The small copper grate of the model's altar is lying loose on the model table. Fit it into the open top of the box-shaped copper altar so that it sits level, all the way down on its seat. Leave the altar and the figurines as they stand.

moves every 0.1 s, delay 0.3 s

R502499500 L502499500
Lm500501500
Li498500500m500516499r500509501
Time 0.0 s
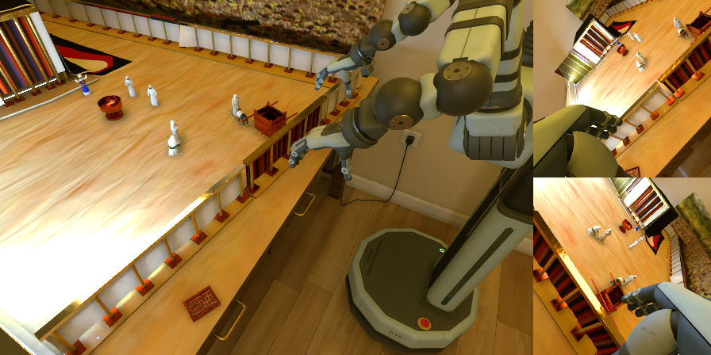C546 R548628461500600500413500549081t513490603i518589604m503590605r489590602e624548478 L526608363500600501587500450081t513510603i518411604m503411605r489410602e587539390

Li497500500m500537488r500536496
R501500501 Li496500500m501547468r502554473
Li497500500m502535463r502543457
Lm501515473r502520463
hold
Lm500501495r500501494
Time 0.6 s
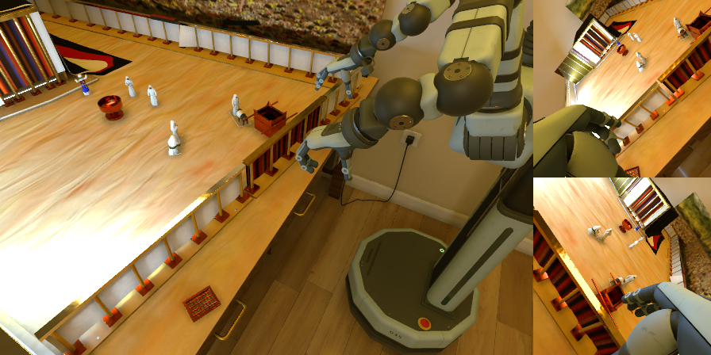C546 R548628461500600500413500549081t513490603i518589604m503590605r489590602e624548478 L526608362500600501587500450065t513510603i514411604m504456584r490458587e587539390

Lm500500496r500500496
R505499506 L497503498500498500500r500499496
R509499514 L489510494501496500500
R514499522 L480518490502492501500
R517499528 L474524487502489501500
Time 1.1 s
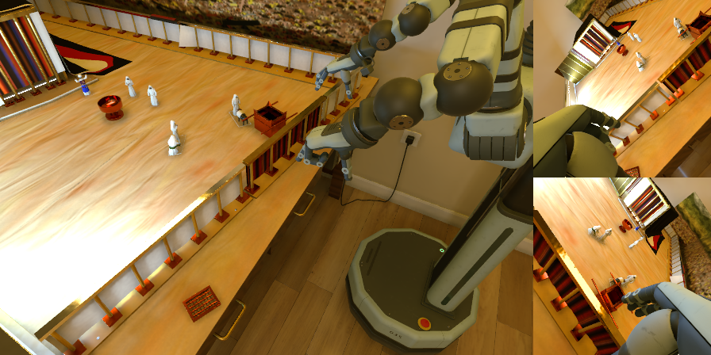C546 R549628461500600500413500549081t513490603i518589604m503590605r489590602e624548478 L526608362500600501587500450061t513511603i513411604m505463563r491467557e587539390

R519499531 L470526485503487500500
R520500533 L469528483504485501500
R521500533 L469528483503484501500
R521499532 L469527483503483501500
R519499530 L470527484504483501500
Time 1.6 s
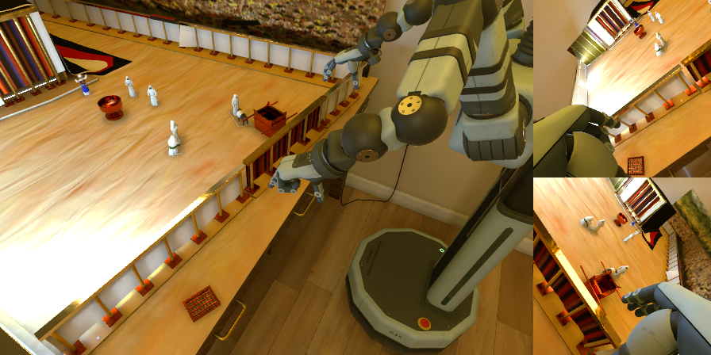C546 R556628475500600500413500549081t513490603i518589604m503590605r489590602e630545488 L512620356500600506595502468061t513511603i513411604m505463562r491466555e577544384

R516500527 L471526485504483501500
R514499522 L471526485503483501500
R512499518 L471526485503483501500
R508500512 L471525485503483501500
R504500505 L471526484503484501500
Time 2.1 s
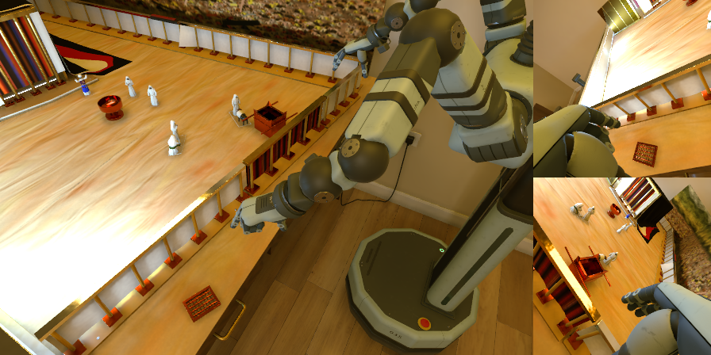C546 R566628492500600500413500549081t513490603i518589604m503590605r489590602e641543502 L494636347496599513600504500061t513511603i513411604m505463562r491466555e564555377

L470527484504484501500
L470529484504483501500
L472532486503483501500
L475535488503484501500
L479538490503485501500
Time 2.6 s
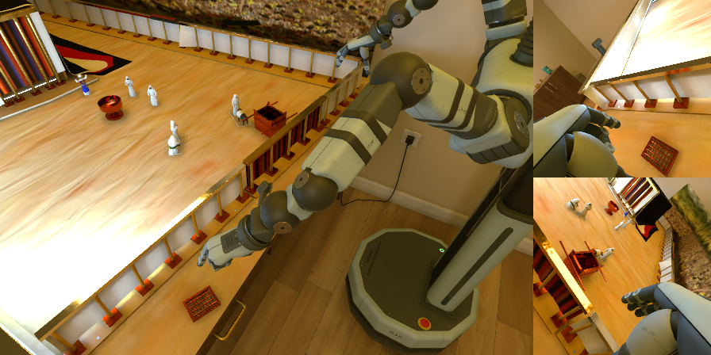C546 R568628496500600500413500549081t513490603i518589604m503590605r489590602e644543506 L477651338491598518595503531061t513511603i513411604m505463562r491466555e555569371

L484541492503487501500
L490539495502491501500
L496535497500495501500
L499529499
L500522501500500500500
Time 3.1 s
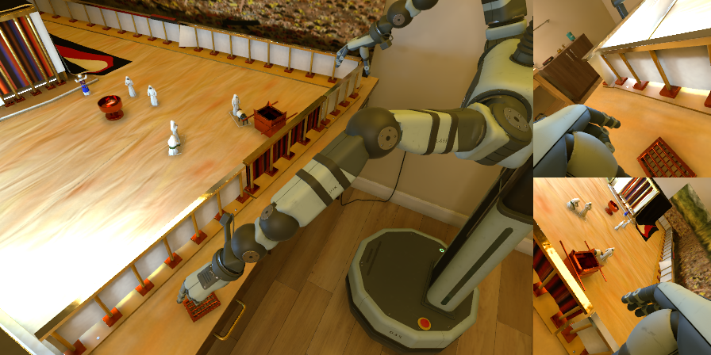C546 R568628496500600500413500549081t513490603i518589604m503590605r489590602e644543506 L464673332485597521583500556061t513511603i513411604m505463562r491466555e547590365

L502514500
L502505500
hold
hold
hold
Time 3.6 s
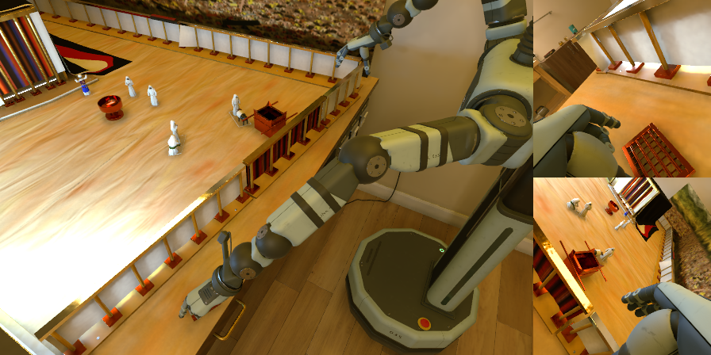C546 R568628496500600500413500549081t513490603i518589604m503590605r489590602e644543506 L463686331485597521581500558061t513511603i513411604m505463562r491466555e546604363

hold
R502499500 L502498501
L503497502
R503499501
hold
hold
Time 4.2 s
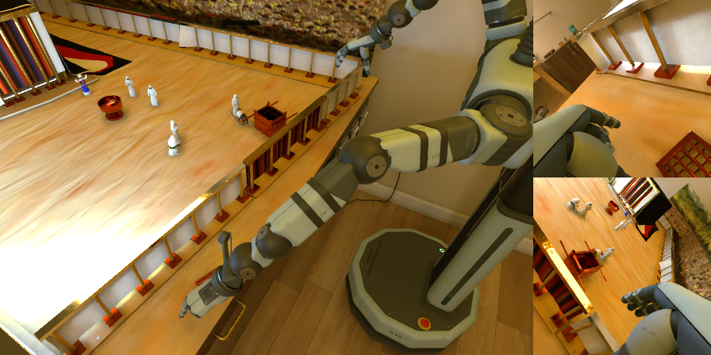C546 R568628496500600500413500549081t513490603i518589604m503590605r489590602e644543506 L463686331485597521581500558061t513511603i513411604m505463562r491466555e546604363

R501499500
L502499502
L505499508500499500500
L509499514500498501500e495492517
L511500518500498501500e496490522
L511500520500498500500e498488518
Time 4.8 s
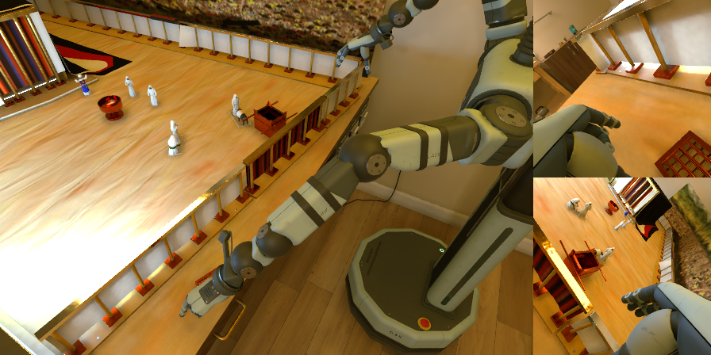C546 R568628496500600500413500549081t513490603i518589604m503590605r489590602e645543506 L463685332485597521581500558061t513511603i513411604m505463562r491466555e546603363

L510500517500498500500
L509500514500498500500
L506500508
hold
hold
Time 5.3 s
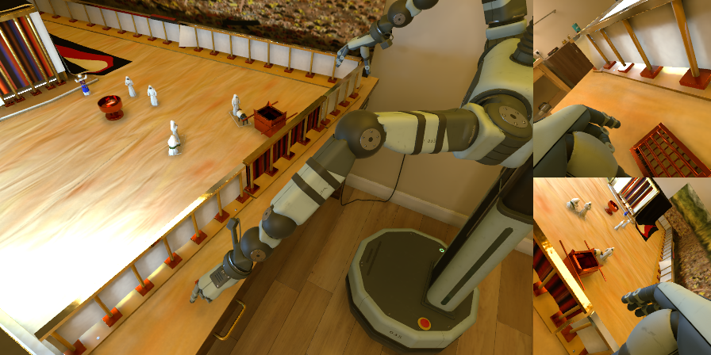C546 R569628496500600500413500549081t513490603i518589604m503590605r489590602e645543506 L468686341483596520579501561061t513511603i513411604m505463562r491466555e544596373

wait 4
L501499500
hold
hold
hold
L502500500
L502501500
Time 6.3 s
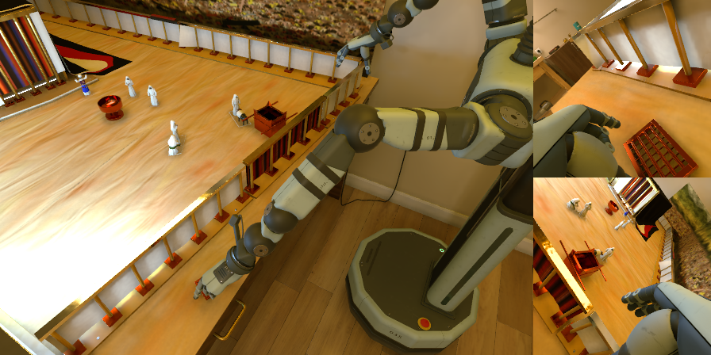C546 R568628496500600500413500549081t513490603i518589604m503590605r489590602e645543506 L469687343484597520579500562061t513511603i513411604m505463562r491466555e544595374

L502503501
L502503501
L502503501
L502504501
L502504500
L501504500
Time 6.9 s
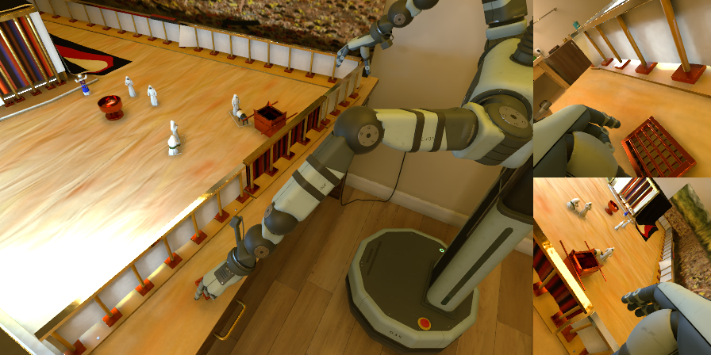C546 R568628496500600500413500549081t513490603i518589604m503590605r489590602e645543506 L469688343484597520579500562061t513511603i513411604m505463562r491466555e544596374

L501504501
L502504501
L502504500
L501505500
L501498500
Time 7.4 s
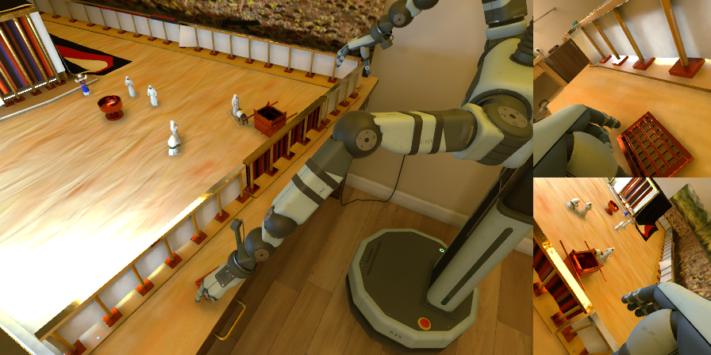C546 R568628496500600500413500549081t513490603i518589604m503590605r489590602e645543506 L469691343484597520579500562061t513511603i513411604m505463562r491466555e544599374

L502498501
hold
hold
hold
hold
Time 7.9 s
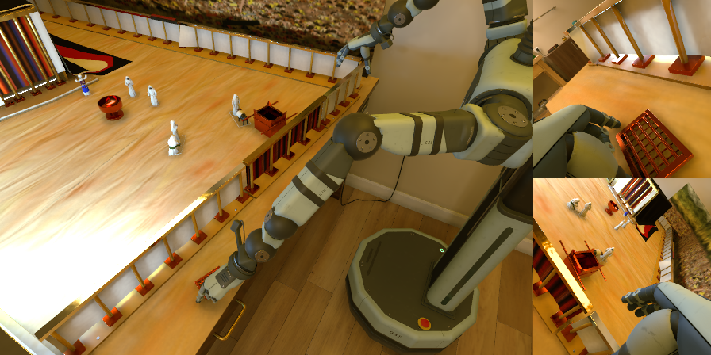C546 R569628496500600500413500549081t513490603i518589604m503590605r489590602e645543506 L469692343484597520579500562062t513511603i513411604m505463562r491466555e544600374

L501502500
L501504500t500499500
hold
Lt499497501i499501500
Lt499494502i499504501
Lt500490502i500505501
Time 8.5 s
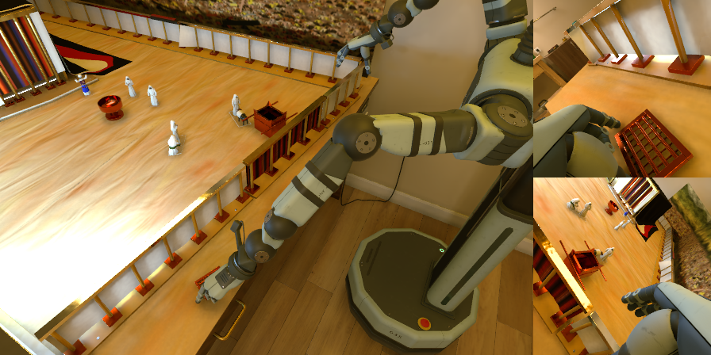C546 R569628496500600500413500549081t513490603i518589604m503590605r489590602e645543506 L469692343483597520579501562062t513512603i513411604m505463562r491466555e544600374

Lt500494502i500508502
Li500509502
Lt500492501i500509501
L502504501t500495501
Li500509501
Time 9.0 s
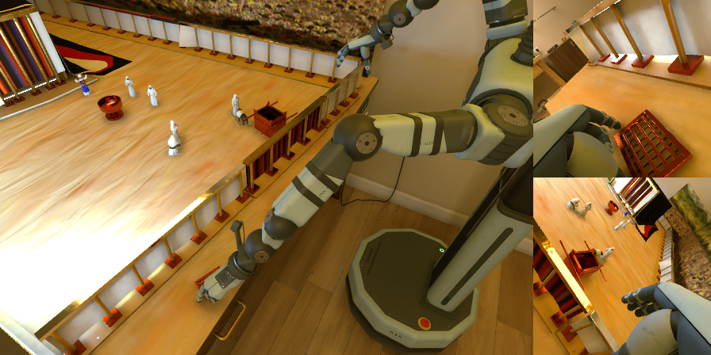C546 R569628496500600500413500549081t513490603i518589604m503590605r489590602e644543506 L469692343484596521579500562061t513511603i513413604m505463562r491466555e544600373

Lt500491502i500509501
Lt500489502i500509501
Li500509501
L502505500i500509501
Lt500491501i500508501
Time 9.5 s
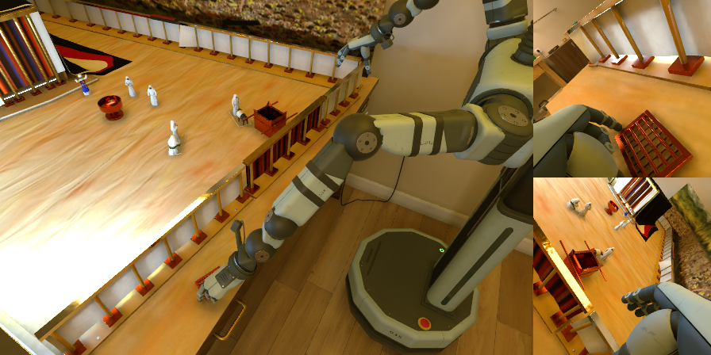C546 R569628496500600500413500549081t513490603i518589604m503590605r489590602e644543506 L469692343483596520579501562058t513511603i513418604m505463562r491466555e544600374

Li499508501
Lt499491501
hold
Lt499496501i500502501
Lt500486502i501512501m500500499r500500499
Lt500474501i501523499m501500497r500500497
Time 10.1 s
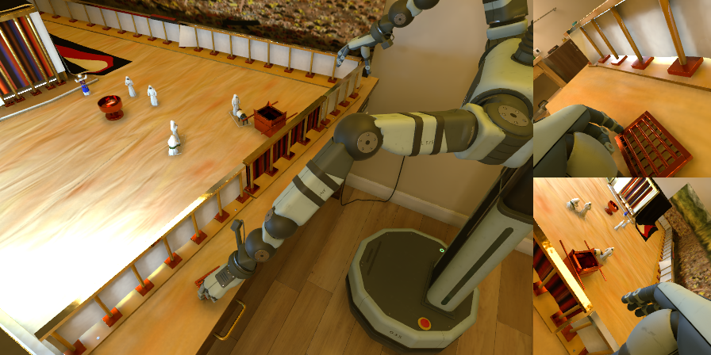C546 R569628496500600500413500549081t513490603i518589604m503590605r489590602e644543506 L469692343483596520579501562051t513506604i512422605m505463562r491466555e544600374

Lt501466500i502531497
Lt500466499i502529497m500500497
Lm500500497r500500498
Lr500500498
Lm500500497r500500498
hold
L502506500t500470499i502526497m500500498r500499498
L502501500t500473500i502522498m500500498
